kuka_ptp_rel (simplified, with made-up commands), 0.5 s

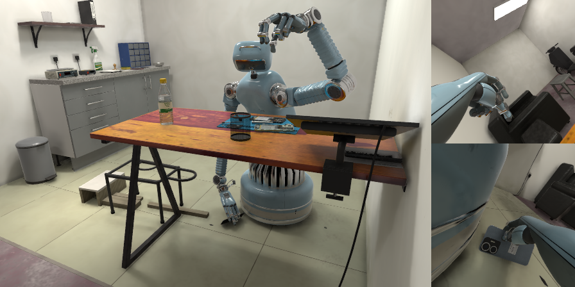R joints 30 20 -41 34 -43 36 42, 304 -83 38, -17 4 -99, 41 91 -4, 0, tips 23 111 109, 27 112 129, 7 131 136, -14 184 111, -35 168 90. L joints 37 104 61 100 77 -81 26, 599 400 1063, 50 4 -87, -86 -7 -50, 40, tips 16 -61 127, 26 -117 127, 7 -118 127, -9 -63 72, -20 -61 62. Torso joints 15. Camera 1383 1036 1067, -61 -72 -33, -76 65 -3

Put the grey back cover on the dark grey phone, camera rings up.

R: PTP_REL {A1 -1.20, A2 1.83, A3 -1.27, A4 4.52, A5 -0.61, A6 -1.99, A7 2.47}
R: GRIP(0.1)
L: GRIP(39.8)
